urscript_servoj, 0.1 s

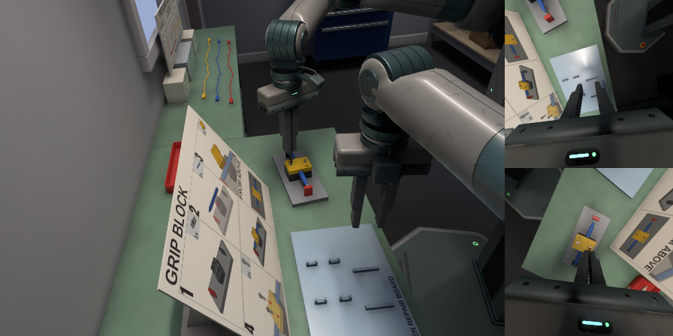R joints 103 0 -99 79 105 -83 127, 597 114 105, 0 1 -100, 76 65 0, 3. L joints 116 71 -102 131 -75 94 -22, 427 361 142, 1 0 -100, -99 -15 0, 30. Torso joints 604. Base. Camera 498 778 597, 22 -74 -64, -97 -21 -9
servoj([1.8019, 0.0087, -1.7256, 1.3874, 1.8290, -1.4566, 2.2081]) # right
rq_move(248) # right
servoj([2.0289, 1.2339, -1.7756, 2.2856, -1.3160, 1.6427, -0.3768]) # left
rq_move(195) # left
set_torso([0.604])
set_base([0.000, 0.000, 0.0000])

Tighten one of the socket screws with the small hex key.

servoj([1.8341, 0.0049, -1.7773, 1.4001, 1.8676, -1.4196, 2.7603]) # right
rq_move(254) # right
servoj([2.0293, 1.2332, -1.7753, 2.2840, -1.3149, 1.6436, -0.3776]) # left
set_base([0.000, 0.000, -0.0002])
